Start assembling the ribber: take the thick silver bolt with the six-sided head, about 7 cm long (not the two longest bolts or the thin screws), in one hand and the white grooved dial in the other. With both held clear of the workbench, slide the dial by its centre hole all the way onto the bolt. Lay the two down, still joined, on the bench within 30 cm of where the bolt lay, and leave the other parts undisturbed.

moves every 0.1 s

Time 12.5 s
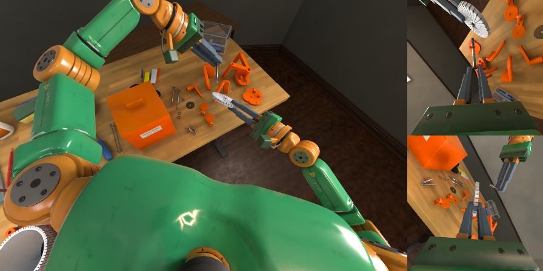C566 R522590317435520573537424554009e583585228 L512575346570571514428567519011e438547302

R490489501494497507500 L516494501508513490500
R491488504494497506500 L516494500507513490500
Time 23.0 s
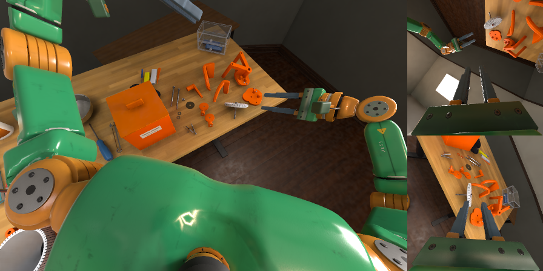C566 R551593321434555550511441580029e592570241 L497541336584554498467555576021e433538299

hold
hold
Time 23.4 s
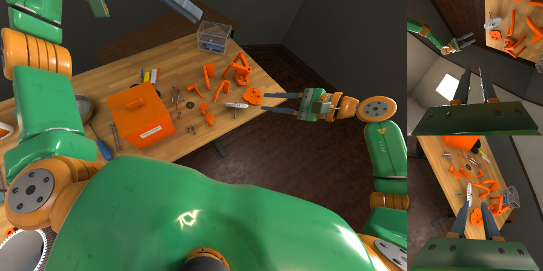C566 R551593321434555550511441580029e592570241 L497541336584554498467555576021e433538299

hold
hold
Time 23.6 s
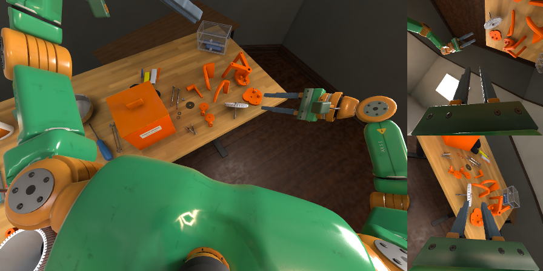C566 R551593321434555550511441580029e592570241 L497541336584554498467555576021e433538299

hold
hold
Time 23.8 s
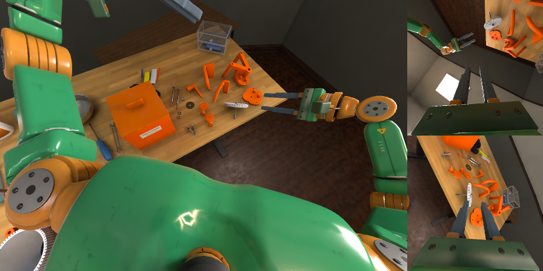C566 R551593321434555550511441580029e592570241 L497541336584554498467555576021e433538299

hold
hold
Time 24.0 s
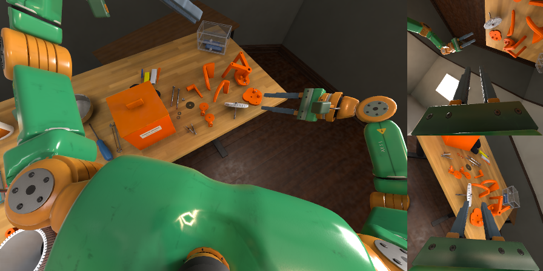C566 R551593321434555550511441580029e592570241 L497541336584554498467555576021e433538299

hold
hold
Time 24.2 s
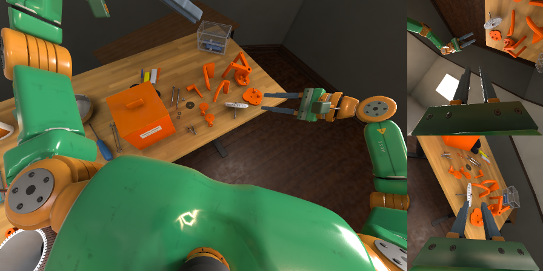C566 R551593321434555550511441580029e592570241 L497541336584554498467555576021e433538299

hold
hold
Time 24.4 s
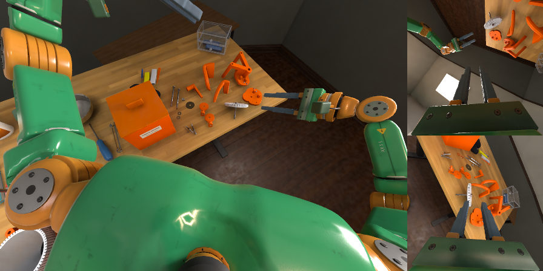C566 R551593321434555550511441580029e592570241 L497541336584554498467555576021e433538299

done
